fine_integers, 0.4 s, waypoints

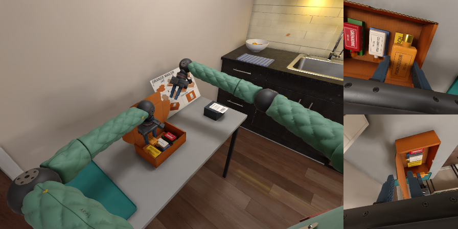R 1000 -54 229, -25 56 -79, -91 -41 1, 29. L 816 176 121, 0 -1 -100, -39 92 -1, 45. Base. Camera 130 330 816, 73 -31 -61, -41 -91 -4
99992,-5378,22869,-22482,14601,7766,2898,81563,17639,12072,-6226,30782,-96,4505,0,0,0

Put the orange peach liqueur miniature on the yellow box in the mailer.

100057,-5369,22818,-22475,14598,7768,2898,81612,17898,7001,-6373,30800,39,3506,-1,-3,-9
